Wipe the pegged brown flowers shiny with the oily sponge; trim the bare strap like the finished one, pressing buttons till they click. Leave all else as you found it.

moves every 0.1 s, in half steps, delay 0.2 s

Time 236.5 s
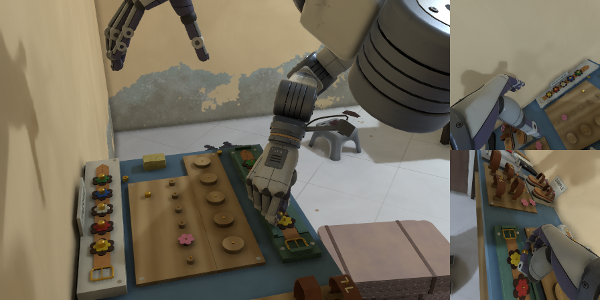C529 R523633421500600499455499411002t518534606i519557607m507544564r490542557l478542552e553599522 L477549405500600500599500514096t515512623i521394624m504394625r487393622l472396602e540531341

R502504502
hold
hold
hold
hold
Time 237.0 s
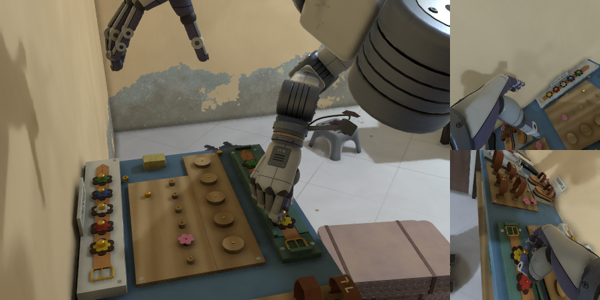C529 R524633422500600499455499411002t518534606i519557607m507544564r490542557l478542552e554599523 L477549405500600500599500514096t515512623i521394624m504394625r487393622l472396602e540531341

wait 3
R502500500
R504502501
R506504503
R506506503
R506506503
R502506500
R500504500t499502500i501495498
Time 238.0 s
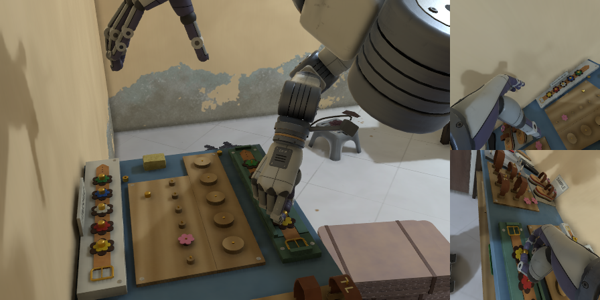C529 R525634422500600499455499411002t518534606i519557607m507544564r490542557l478542552e555600524 L477549405500600500599500514096t515512623i521394624m504394625r487393622l472396602e540531341

R500504500
R500504500
R500504500
R500504500
R500506500
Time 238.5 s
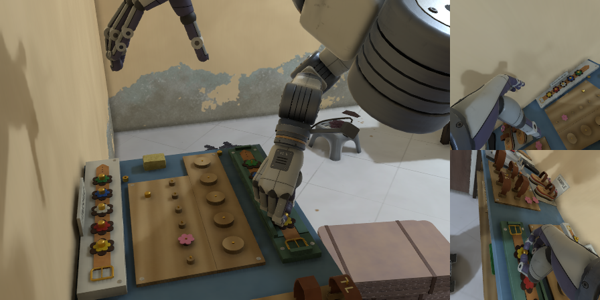C529 R525635422500600500455500411002t517533607i519557608m507544564r490542557l478542552e555600524 L477549405500600500599500514096t515512623i521394624m504394625r487393622l472396602e540531341

hold
hold
hold
Rt500501499i500498499
Rt500500499i500499500
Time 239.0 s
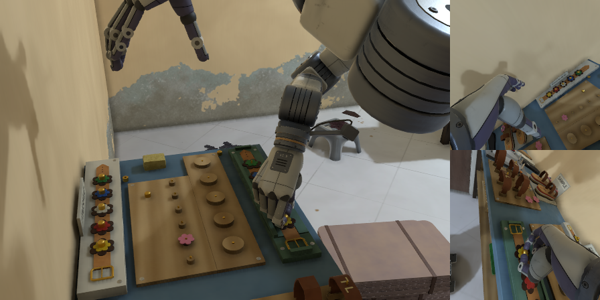C529 R525636422500600500455500411002t517533607i519557608m507544564r490542557l478542552e556600524 L477549405500600500599500514096t515512623i521394624m504394625r487393622l472396602e540531341

Rt500498500i500502500
Rt500495501i500504500
Rt500493501i499508500m500500502r500500502l500500501
Rt500495500i499508500m500499506r500500503l500498503
Rt501499499i499505500m500500506r500500504l500499502
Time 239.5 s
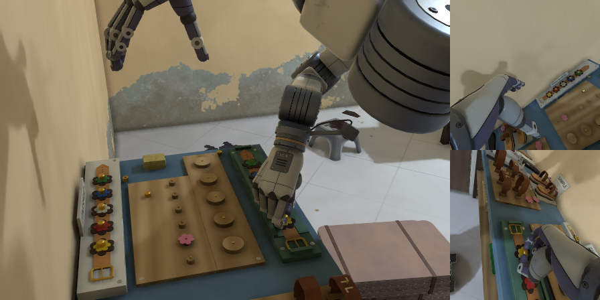C529 R525636422500600500455500411009t517529607i519561608m507544565r490542558l478542553e556600524 L477549405500600500599500514096t515512623i521394624m504394625r487393622l472396602e540531341

Rm500500506r500500504l501497504
R500496500m500500504r500497504l501499503
R500488500t500501500m500500503r500498504l501499503
R489478502r500499503
R474474508m500500501r500500502l500500502
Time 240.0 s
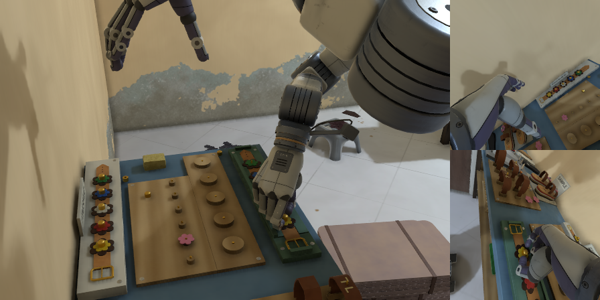C529 R525635422500600499455499411012t518528606i518566608m507544573r490540564l479539557e555600524 L477549405500600500599500514096t515512623i521394624m504394625r487393622l472396602e540531341

R455478517
R433488525
R414496532
R401502536
R394502537
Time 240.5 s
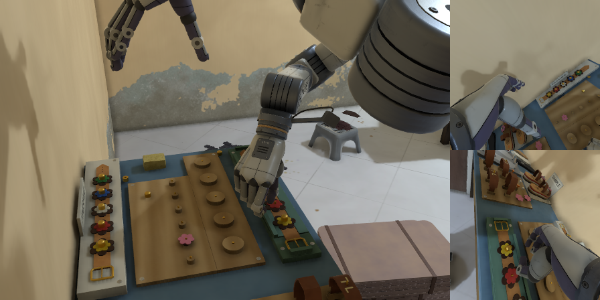C529 R515631426500600500455500411011t518528606i518566608m507544574r490540566l479539559e552596525 L477549405500600500599500514096t515512623i521394624m504394625r487393622l472396602e540531341

R393500537
R392500539
R394502539
R392502539502500500500
R393502537
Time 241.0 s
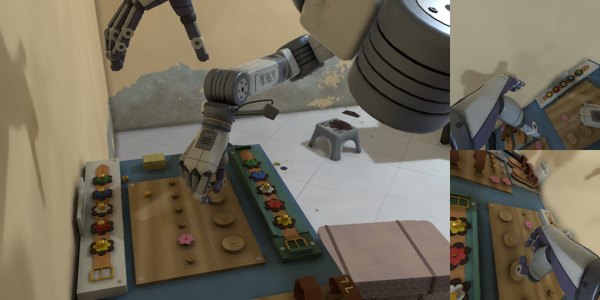C529 R488631436500600500455500411011t518528606i518566608m507543574r490540566l479539559e545589526 L477549405500600500599500514096t515512623i521394624m504394625r487393622l472396602e540531341

R401502536
R414502530
R429502525500500502500
R446504519
R463508514
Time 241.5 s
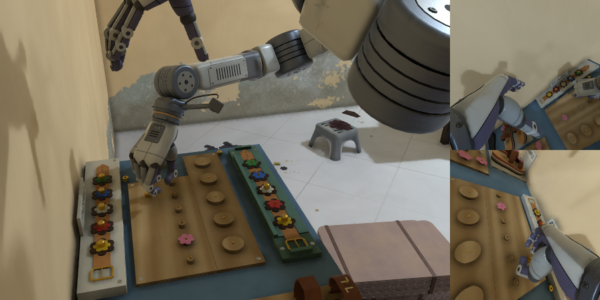C529 R462632446501600500455500411011t518528606i518566608m507543574r490540566l479539559e536584517 L477549405500600500599500514096t515512623i521394624m504394625r487393622l472396602e540531341

R478508509
R489508504
R496506501
hold
R500502500
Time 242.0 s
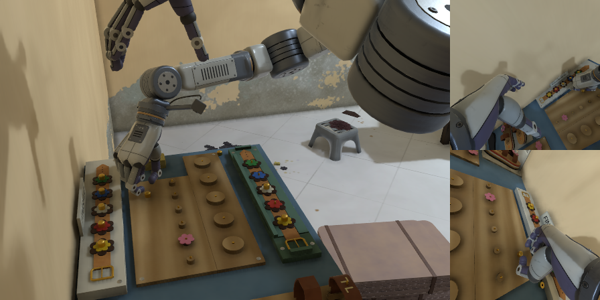C529 R457634448500600500455500411011t518528606i518566608m507543574r490540566l479539559e534583514 L477549405500600500599500514096t515512623i521394624m504394625r487393622l472396602e540531341

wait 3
R502508500
R502516500
R502522500
R500520500
R500516500
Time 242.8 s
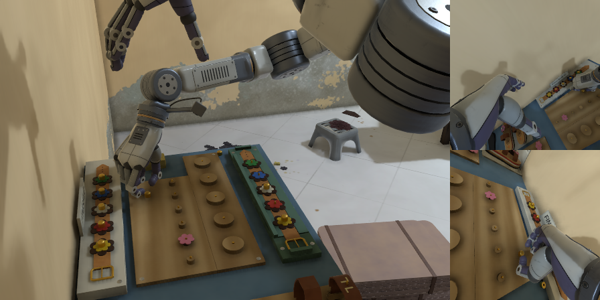C529 R457635448500600500455500411011t518528606i518566608m507543574r490540566l479539559e534584514 L477549405500600500599500514096t515512623i521394624m504394625r487393622l472396602e540531341

R500510500
R500506500
hold
hold
hold
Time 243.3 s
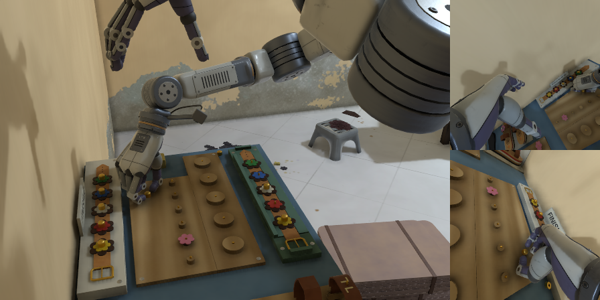C529 R457639448500600500455500411011t518528606i518566608m507543574r490540566l479539559e535585513 L477549405500600500599500514096t515512623i521394624m504394625r487393622l472396602e540531341

Rt500505500i500495500
hold
Ri500495500
Ri501495500
Rt500501500i501495500
Rt500497500i501495500
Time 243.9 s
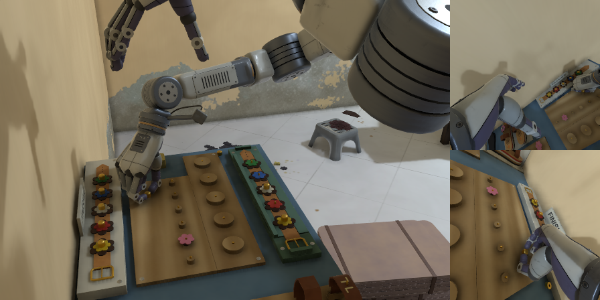C529 R457639448500600500455500411004t518533606i518560608m507543574r490540566l479539559e535585513 L477549405500600500599500514096t515512623i521394624m504394625r487393622l472396602e540531341

Rt500499499i500499499
Rt500502498i500498498m500500498r500500498l500500498
Rt501504498m500500497r500500497l501500497
Rt500505499i500497499
Rm500500497r500500497l501501497
